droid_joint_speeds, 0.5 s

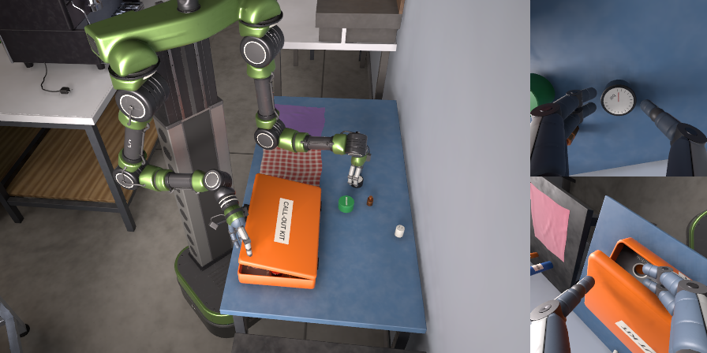R joints -33 -28 132 130 55 53, 414 -142 132, 47 -8 -88, -87 15 -48, 66, tips 0 -42 145, 12 41 147, -12 41 147. L joints 28 -4 108 -41 -99 -101, 364 449 42, 0 0 -100, -42 91 0, 61, tips 0 39 145, 12 -38 146, -12 -39 147. Torso joints 673. Base. Camera 1193 -590 1334, -58 41 -70, 61 79 -5

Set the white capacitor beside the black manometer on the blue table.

[0.00, 0.00, 0.00, 0.00, 0.00, 0.00, 0.48, 0.000, 0.000, 0.000, 0.000, 0.000, 0.000, 0.000, 0.000, 0.000, -0.28, 0.34, -0.21, 0.01, -0.06, -0.12, 0.51, 0.000, 0.000, 0.000, 0.000, 0.000, 0.000, 0.000, 0.000, 0.000, 0.000, 0.000, 0.000, 0.000]
